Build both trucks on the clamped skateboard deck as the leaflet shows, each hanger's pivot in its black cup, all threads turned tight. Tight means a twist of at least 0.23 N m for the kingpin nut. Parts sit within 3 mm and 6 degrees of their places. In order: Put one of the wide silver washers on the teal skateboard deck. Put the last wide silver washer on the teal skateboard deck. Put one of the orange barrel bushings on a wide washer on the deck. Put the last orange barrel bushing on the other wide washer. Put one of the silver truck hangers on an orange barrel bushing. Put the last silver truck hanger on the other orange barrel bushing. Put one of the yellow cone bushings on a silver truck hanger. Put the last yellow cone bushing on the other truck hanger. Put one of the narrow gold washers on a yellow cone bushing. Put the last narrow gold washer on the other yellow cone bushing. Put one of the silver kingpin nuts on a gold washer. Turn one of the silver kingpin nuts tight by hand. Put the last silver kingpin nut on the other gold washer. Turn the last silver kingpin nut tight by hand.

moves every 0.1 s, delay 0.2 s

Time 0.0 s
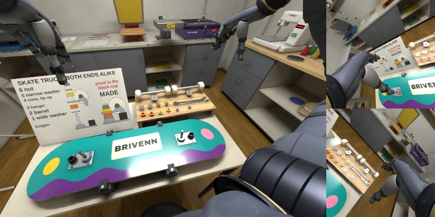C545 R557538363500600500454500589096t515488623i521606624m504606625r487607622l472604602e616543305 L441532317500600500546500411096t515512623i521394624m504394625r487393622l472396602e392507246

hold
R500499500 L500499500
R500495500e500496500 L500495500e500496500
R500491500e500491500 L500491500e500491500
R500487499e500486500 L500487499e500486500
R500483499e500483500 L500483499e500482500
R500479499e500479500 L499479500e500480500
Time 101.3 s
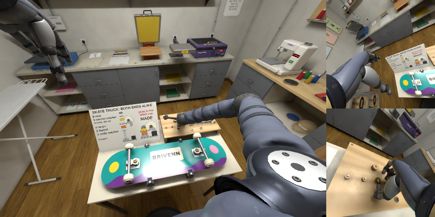C545 R529676388501600504517496599023t517520607i517573607m506543574r490540566l479539560e580578333 L441532317500600500546500411096t515512623i521394624m504394625r487393622l472396602e392507246

hold
hold
hold
hold
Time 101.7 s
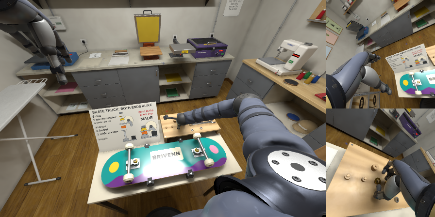C545 R529676388501600504517496599023t517520607i517573607m506543574r490540566l479539560e581578333 L441532317500600500546500411096t515512623i521394624m504394625r487393622l472396602e392507246

hold
R500505499t500505500i500496501
R500509499
R500508500t500505500i500495500
R500505501i501495500
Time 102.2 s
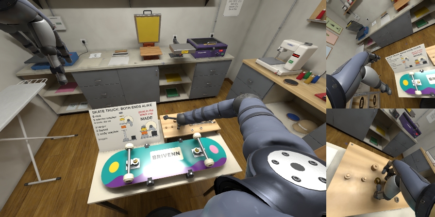C545 R529677387501600504517496599020t517522607i517571608m506543574r490540566l479539560e580579333 L441532317500600500546500411096t515512623i521394624m504394625r487393622l472396602e392507246

Ri501495500
Rt501501500i501495500
Rt501502500i501495500
Rt500503500i500495500
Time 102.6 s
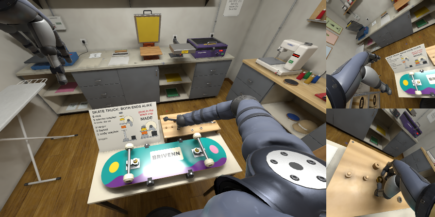C545 R529679387501600504517496599013t517526607i518565608m506543574r490540566l479539560e579580333 L441532317500600500546500411096t515512623i521394624m504394625r487393622l472396602e392507246

Rt500504500i500495500
Rt500504500i500495500
Rt500501499i500498499
Rt500503498i501496497m500500498r500500498l500501498
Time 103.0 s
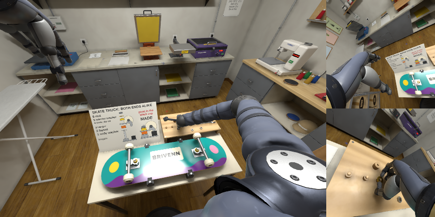C545 R529679387501600504517496599008t517529607i518560609m506543574r490540566l479539560e579580333 L441532317500600500546500411096t515512623i521394624m504394625r487393622l472396602e392507246

R500500499m500500497r500500497l501500497
R500499500t500505498i501494497m500500497r500500497l501500497
R500497500t500504498m500500497r500500497l501500498
R500496500
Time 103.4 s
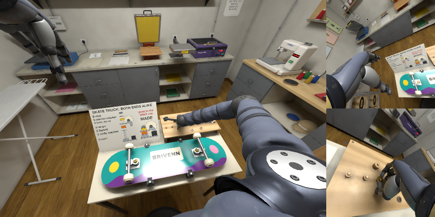C545 R529679387501600504517496599007t518530607i518561608m506543572r490540564l479539557e580580333 L441532317500600500546500411096t515512623i521394624m504394625r487393622l472396602e392507246

R500492500m500500497r500501498l500501498
R499488499
R494480494e506487501
R487475487500498500500
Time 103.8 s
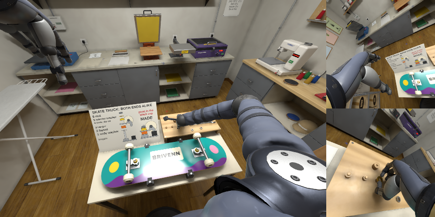C545 R529677387501600504517496598007t518530607i518561609m506543568r490541561l479540555e581578332 L441532317500600500546500411096t515512623i521394624m504394625r487393622l472396602e392507246

R473480473500496500500
R460488459499494500500e489500505
R453492453499493500500e481504507
R452492453500493500500e476508507
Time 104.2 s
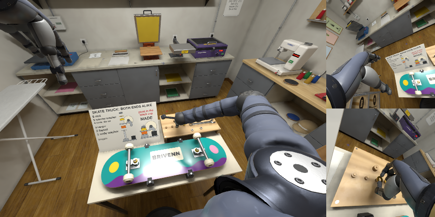C545 R521668378501600504513496599007t518531607i518561609m506543568r490541561l479540554e580575334 L441532317500600500546500411096t515512623i521394624m504394625r487393622l472396602e392507246

R452493452500493500500e471511507
R452493452500493500500e466512507
R453493452499493500500e462512506
R453492452499493500500e458512504
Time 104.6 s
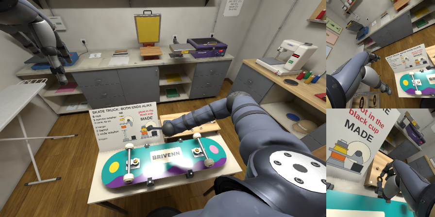C545 R500665358500600505502495600007t518531607i518561609m506543568r490541561l479540554e568579337 L441533317500600500546500411096t515512623i521394624m504394625r487393622l472396602e392507246

R453492452500493500500e454513501
R453493452500493500500e451514498
R454493455500493500500e451513495
R458494459500493500500e454511492
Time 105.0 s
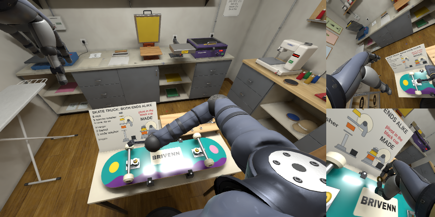C545 R479661336500600504491496600007t518531607i518561609m506543568r490541561l479540554e548585337 L441532317500600500546500411096t515512623i521394624m504394625r487393622l472396602e392507246

R469495469e465508492
R481497479499498500500e477505494
R490498488
R495499495500499500500
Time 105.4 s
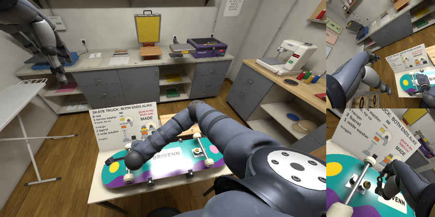C545 R463659321500600504484496599007t518531607i518561609m506543568r490541561l479540554e533589334 L441533317500600500546500411096t515512623i521394624m504394625r487393622l472396602e392507246

hold
hold
Rt498502498i501493496r500501499
hold
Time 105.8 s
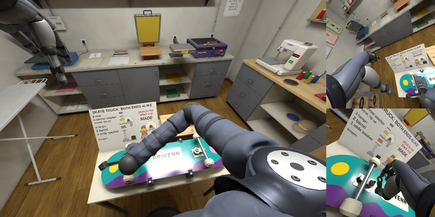C545 R461658318500600504482496598007t518531607i518561609m506543568r490541561l479540554e531589334 L441532317500600500546500411096t515512623i521394624m504394625r487393622l472396602e392507246

hold
R500508499
R500515499
R501515499t499504498i502492496m500501498r499500499l500501499
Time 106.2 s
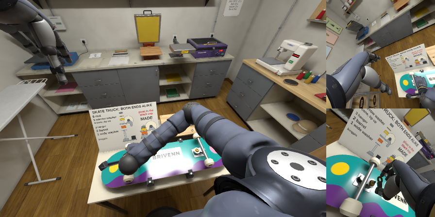C545 R461659318500600504482496598007t518530607i518561609m506543568r490542560l479540554e531590333 L441532317500600500546500411096t515512623i521394624m504394625r487393622l472396602e392507246

R501511499i502491496r499501498l500501498
R500508500
R500506500t499505497i501491495m500501497r500501498l500501498
R500505500
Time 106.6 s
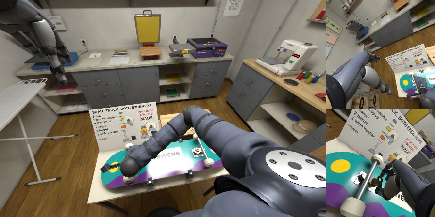C545 R461665318500600504482496598007t518530607i518561609m506544566r490542559l478541553e531593332 L441532317500600500546500411096t515512623i521394624m504394625r487393622l472396602e392507246

R500505500
hold
hold
Rr500500499
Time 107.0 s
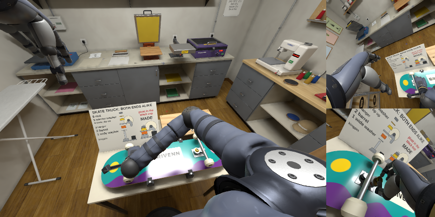C545 R461667318500600504482496598008t518530607i518561609m506545563r490543557l478542551e531594331 L441532317500600500546500411096t515512623i521394624m504394625r487393622l472396602e392507246

hold
R500501500
R500503500
R500505499
R500505500
R500505500
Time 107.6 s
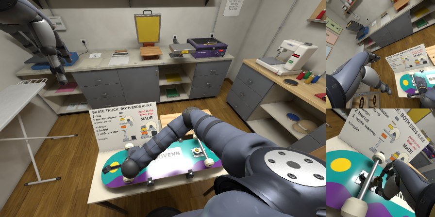C545 R461668318500600504482496598008t518530607i518561609m506545563r490543556l478542551e531594331 L441532317500600500546500411096t515512623i521394624m504394625r487393622l472396602e392507246

hold
hold
hold
Rt499503499i501495498
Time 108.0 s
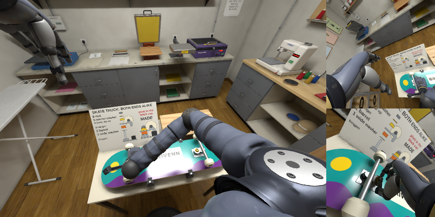C545 R461669318500600504482496598008t518530607i518561609m506545563r490543556l478542551e531595331 L441532317500600500546500411096t515512623i521394624m504394625r487393622l472396602e392507246

Rt501500500i500499500
Rt500498500i500502500
Rt500497500i500503499
Rt499495501i499505500
Rt499491501i499510499m500499504r500498502l500499501
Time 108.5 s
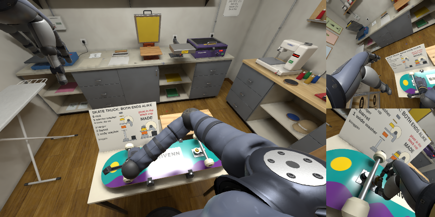C545 R461669318500600504482496598009t518529607i518562609m506545563r490543556l478542551e531595331 L441532317500600500546500411096t515512623i521394624m504394625r487393622l472396602e392507246

Rt499493499i499510499m500498507r500499504l501498505
Rm500498507r500499504l500499503
Rm500500506r500499507l500499502
Rm500500504r500499505l501498503
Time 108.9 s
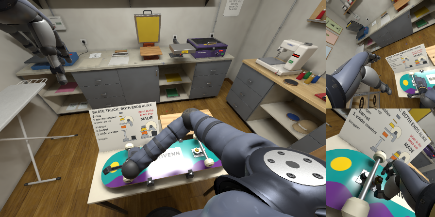C545 R461669318500600504482496598022t517521607i517572608m506543568r490541559l478540554e531595331 L441532317500600500546500411096t515512623i521394624m504394625r487393622l472396602e392507246

R501494500r500499504e499494503
R501482501m500500502r500500502e500489506
R511480510l500500501e513486510
R528490525e533485513
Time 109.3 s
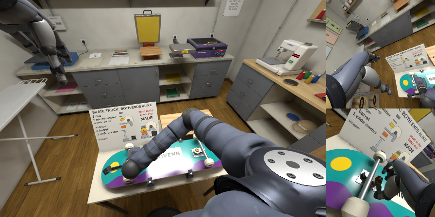C545 R461667318500600504482496598023t517520606i517574608m506543573r490540565l479538557e531593332 L441532317500600500546500411096t515512623i521394624m504394625r487393622l472396602e392507246

R542501538l500501501e548484513
R549506543e555483510
R551508545l500501501e556483505
R550509545l500500501e554482501
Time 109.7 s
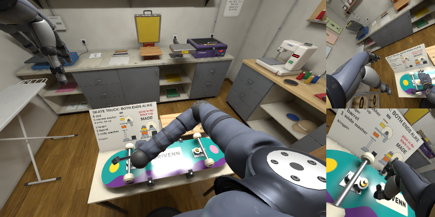C545 R475664330500600504482496598023t517520606i517574608m506543574r490540566l479539558e550586337 L441532317500600500546500411096t515512623i521394624m504394625r487393622l472396602e392507246

R549509545e550482497
R549508545e547483494
R550508544e543485491
R551509545e536487490
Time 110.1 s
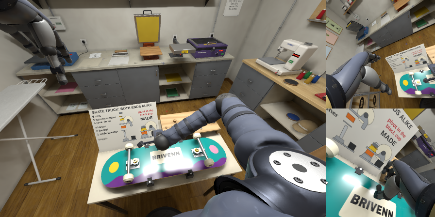C545 R496668350500600504482496598023t517520606i517574608m506543574r490540566l479539559e571578336 L441532317500600500546500411096t515512623i521394624m504394625r487393622l472396602e392507246

R551509545e530488490
R550509545e526490490
R548507544e520494491
R546507541e515494493
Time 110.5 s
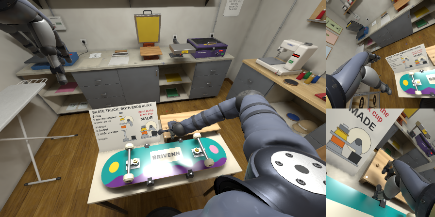C545 R518672370500600504482496598023t517520606i517574608m506543574r490540566l479539559e585573332 L441532317500600500546500411096t515512623i521394624m504394625r487393622l472396602e392507246

R539506534e508498496
R527504525e504499498
R516503515e500500500
R508501507
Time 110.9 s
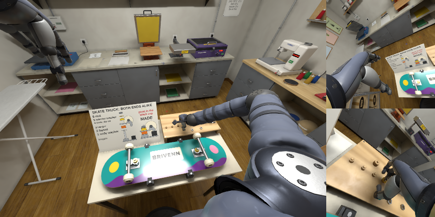C545 R537675387500600504482496598023t517520606i517574608m506543574r490540566l479539559e590571330 L441532317500600500546500411096t515512623i521394624m504394625r487393622l472396602e392507246

R503500502
hold
R500500500
hold
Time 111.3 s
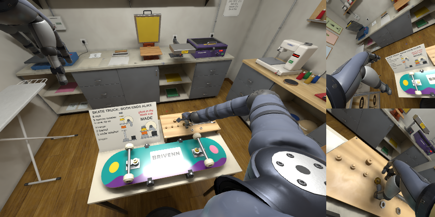C545 R540676390500600504482496598023t517520606i517574608m506543574r490540566l479539559e590571330 L441533317500600500546500411096t515512623i521394624m504394625r487393622l472396602e392507246

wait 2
R500505499t501505500i501495500
R500510499
R500508500i500495500
R500505500t500502500i500495500
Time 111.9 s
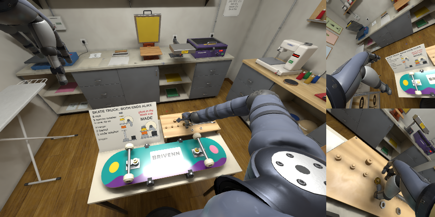C545 R541678389500600504482496598020t517523606i517571608m506543574r490540566l479539559e589573330 L441533317500600500546500411096t515512623i521394624m504394625r487393622l472396602e392507246

Ri501495500
Rt500502500i501495500
Rt500503500i500495500
Rt500504500i500495500
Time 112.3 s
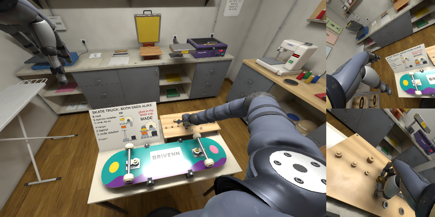C545 R540680389500600504482496598014t517526607i518565608m506543574r490540566l479539559e588574330 L441533317500600500546500411096t515512623i521394624m504394625r487393622l472396602e392507246

Rt500504500i500495500
Rt500500499i500499499
Rt501502498i501497498m500500498r500500498l500501499
R500501500t501503498m500500497r500500497l501500498
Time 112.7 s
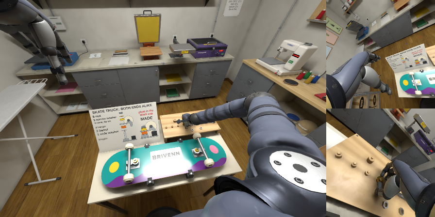C545 R540679390500600504482496598009t517528607i518561609m507543574r490540566l479539559e589574330 L441533317500600500546500411096t515512623i521394624m504394625r487393622l472396602e392507246

R499499500t501505498i501495498m500500497r500500497l501500497
R499498500t500505498m500500497r500500497l501500497
R500497501i501493497m500500497r500500497
R500496500t499505498i501492496m500500497r500500497l500500498
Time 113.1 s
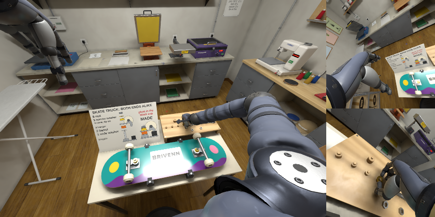C545 R540679389500600504482496598009t518529607i518562608m507543571r490540563l479539557e589573330 L441533317500600500546500411096t515512623i521394624m504394625r487393622l472396602e392507246

R500493500m500500497r500500497l500500498
R500489500
R501480498m500500497r500501497l500501498
R502471493
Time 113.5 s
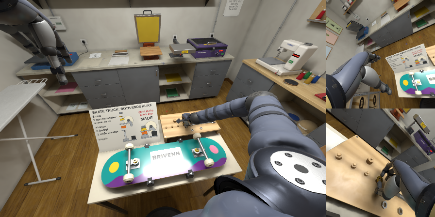C545 R540677390500600504482496598008t518530607i518562608m507544567r490540560l479539554e590572329 L441533317500600500546500411096t515512623i521394624m504394625r487393622l472396602e392507246

R505467478t500505497m500500497l500501498
R508469461e533480478
R511479448m500501498r499501499l500501499e533486474
R512491441
